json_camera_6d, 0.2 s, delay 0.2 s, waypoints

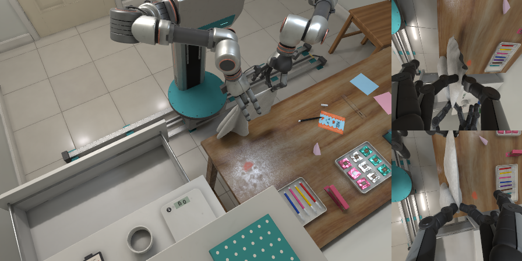R 173 -110 1026, 32 50 80, 44 67 -60, 0, tips 0 -6 145, 23 77 145, 0 10 146, -23 77 145. L 293 -169 1060, -13 73 67, 53 62 -57, 0, tips 0 11 143, 23 -78 145, 0 -3 141, -23 -77 145. Base. Camera 1857, 1 -49 -87
{"right": {"position": [0.173, -0.110, 1.026], "rotation": [0.840, -0.543, 0.003, 0.437, 0.672, -0.598], "gripper": 0.000, "thumb": [0.000, -0.006, 0.145], "index": [0.023, 0.077, 0.145], "middle": [0.000, 0.010, 0.146], "ring": [-0.023, 0.077, 0.145]}, "left": {"position": [0.293, -0.169, 1.060], "rotation": [0.836, -0.281, 0.471, 0.532, 0.624, -0.572], "gripper": 0.000, "thumb": [0.000, 0.011, 0.143], "index": [0.023, -0.078, 0.145], "middle": [0.000, -0.003, 0.141], "ring": [-0.023, -0.077, 0.145]}, "base": [0.000, 0.000, 0.000]}

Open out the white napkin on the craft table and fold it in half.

{"right": {"position": [0.195, -0.078, 1.011], "rotation": [0.841, -0.541, 0.006, 0.414, 0.636, -0.651], "gripper": 0.000, "thumb": [0.000, 0.026, 0.122], "index": [0.023, 0.076, 0.146], "middle": [0.000, -0.036, 0.110], "ring": [-0.023, 0.075, 0.146]}, "left": {"position": [0.315, -0.137, 1.044], "rotation": [0.836, -0.279, 0.472, 0.539, 0.575, -0.616], "gripper": 0.000, "thumb": [0.000, -0.018, 0.124], "index": [0.023, -0.078, 0.145], "middle": [0.000, 0.033, 0.112], "ring": [-0.023, -0.077, 0.145]}, "base": [0.000, 0.000, -0.001]}
